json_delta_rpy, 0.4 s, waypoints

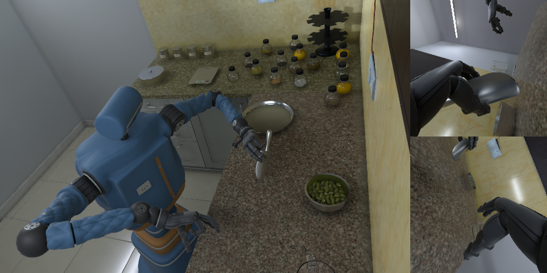R 556 -109 1011, 58 -6 -81, 42 87 24, 96, tips 17 -10 123, 29 104 124, 6 104 125, -13 40 66. L 521 318 994, 89 -12 -44, -23 71 -66, 59, tips 16 -6 124, 27 -83 125, 6 -80 124, -14 -43 56. Camera 1104 -411 1900, -61 49 -62, 74 63 -23

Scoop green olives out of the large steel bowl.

{"right": {"position": {"x": 0.0, "y": 0.0, "z": 0.1}, "thumb": {"thumb_x": 0.1, "thumb_y": -0.1, "thumb_z": 0.3}, "index": {"index_x": -0.4, "index_y": 0.0, "index_z": 0.0}, "middle": {"middle_x": 0.0, "middle_y": 0.2, "middle_z": 0.0}, "ring": {"ring_x": -0.5, "ring_y": 0.0, "ring_z": 0.5}}, "left": {"position": {"x": 69.4, "y": 43.3, "z": 18.5}, "rotation": {"roll": 6.1, "pitch": -0.3, "yaw": 1.1}, "grip": 0.46, "thumb": {"thumb_x": 2.2, "thumb_y": -32.8, "thumb_z": -3.7}, "index": {"index_x": -1.9, "index_y": 21.0, "index_z": -2.9}, "middle": {"middle_x": 0.0, "middle_y": 17.3, "middle_z": -4.9}, "ring": {"ring_x": 0.2, "ring_y": 0.4, "ring_z": 0.4}}}
